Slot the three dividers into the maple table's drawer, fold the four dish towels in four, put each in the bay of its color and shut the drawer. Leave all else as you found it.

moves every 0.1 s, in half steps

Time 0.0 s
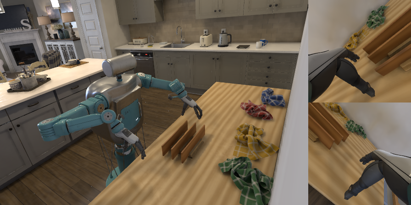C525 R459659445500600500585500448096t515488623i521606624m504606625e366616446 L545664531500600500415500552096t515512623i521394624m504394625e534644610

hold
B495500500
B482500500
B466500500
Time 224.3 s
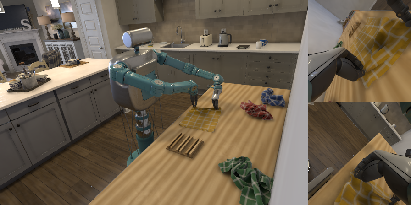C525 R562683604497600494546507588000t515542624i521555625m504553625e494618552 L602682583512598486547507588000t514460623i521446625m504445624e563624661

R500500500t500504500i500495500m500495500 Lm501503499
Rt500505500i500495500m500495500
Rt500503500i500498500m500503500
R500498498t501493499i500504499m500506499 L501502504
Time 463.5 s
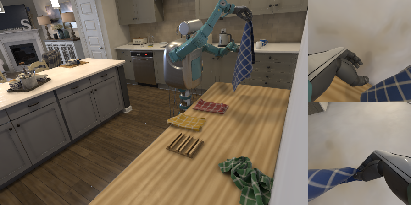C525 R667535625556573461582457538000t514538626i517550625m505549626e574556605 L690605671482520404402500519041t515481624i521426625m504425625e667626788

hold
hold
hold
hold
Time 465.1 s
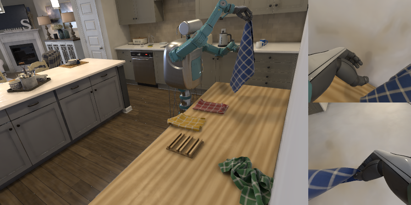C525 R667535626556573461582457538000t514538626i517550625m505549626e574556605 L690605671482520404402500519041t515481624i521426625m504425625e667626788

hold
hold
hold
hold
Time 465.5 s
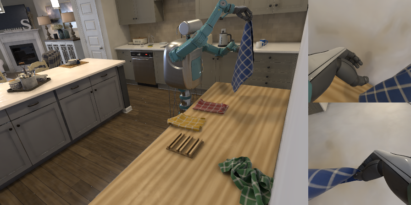C525 R667535626556573461582457538000t514538626i517550625m505549626e574556605 L690605671482520404402500519041t515481624i521426625m504425625e667626788

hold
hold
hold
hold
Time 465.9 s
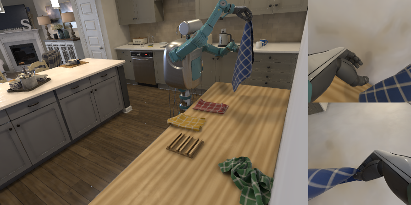C525 R667535626556573461582457538000t514538626i517550625m505549626e574556605 L690605671482520404402500519041t515481624i521426625m504425625e667626788

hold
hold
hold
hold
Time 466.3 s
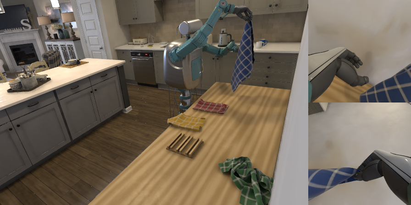C525 R667535626556573461582457538000t514538626i517550625m505549626e574556605 L690605671482520404402500519041t515481624i521426625m504425625e667626788

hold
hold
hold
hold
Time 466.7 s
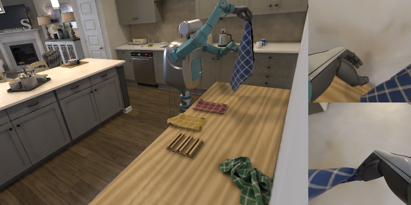C525 R667535626556573461582457538000t514538626i517550625m505549626e574556605 L690605671482520404402500519041t515481624i521426625m504425625e667626788

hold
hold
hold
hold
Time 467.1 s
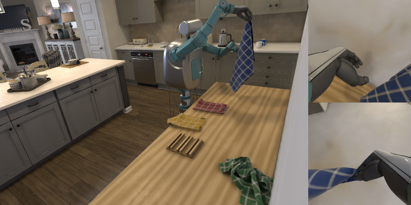C525 R667535626556573461582457538000t514538626i517550625m505549626e574556605 L690605671482520404402500519041t515481624i521426625m504425625e667626788

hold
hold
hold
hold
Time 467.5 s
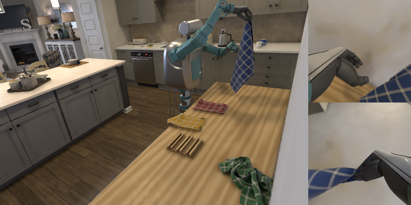C525 R667535626556573461582457538000t514538626i517550625m505549626e574556605 L690605671482520404402500519041t515481624i521426625m504425625e667626788

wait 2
R496500501500496500500
R494500499500490500500
R491500498500482500500
R487498498500476500500
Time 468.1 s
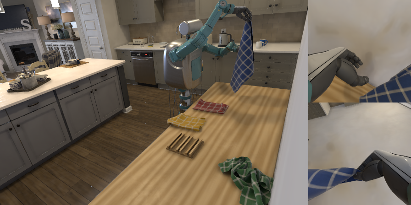C525 R666535626559573465579457544000t514538626i517550625m505549626e574557603 L690605671482520404402500519041t515481624i521426625m504425625e667626788

R485498499500472500500e489510486
R485500499500470500500
R485500499500470500500
R485500497500470502500
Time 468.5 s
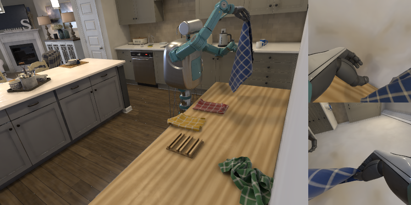C525 R663535626565573478568457560000t514538626i517550625m505549626e572561600 L690605671482520404402500519041t515481624i521426625m504425625e667626788

R485500497500470502500
R485500499500470500500
R485502499500472500500
R487500498500472500500
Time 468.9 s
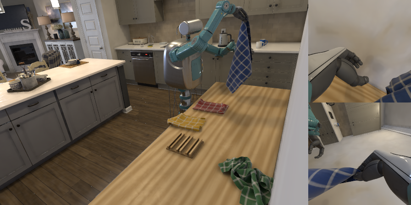C525 R660535626568573492554457573000t514538626i517549625m505549626e573564599 L690605671482520404402500519041t515481624i521426625m504425625e667626788

R487500498500470502500
R485500499500470502500
R485500499500470500500
R487500498500470500500
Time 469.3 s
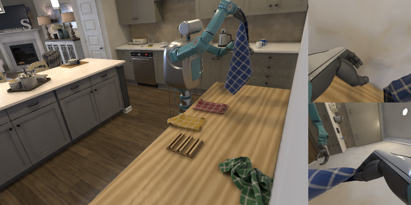C525 R657535626568573508536458583000t514537626i517549625m505549626e576565601 L690605671482520404402500518041t515481624i521426625m504425625e667626788

R487502498500472500500
R488500500500472500500
R487500498500470502500
R488500500500470502500
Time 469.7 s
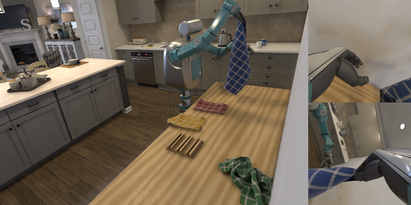C525 R654535626565573522517457589000t514537626i517549625m505549626e579563604 L690605671482520404402500518041t515481624i521426625m504425625e667626788

R488500500500472500500
R489500498498474500500
R492500500498480500500
R494500501500488500500
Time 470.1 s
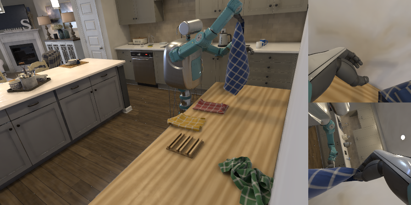C525 R652535627559573534500458591000t514537626i517549625m505548626e583558610 L690605671482520404402500518041t515481624i521426625m504425625e667626788

hold
hold
hold
hold
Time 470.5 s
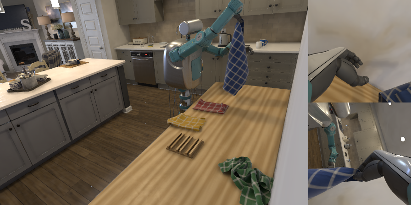C525 R651535627559573535499457590000t514537626i517549625m505548626e583557611 L690605671482520404402500519041t515481624i521426625m504425625e667626788

hold
hold
hold
hold
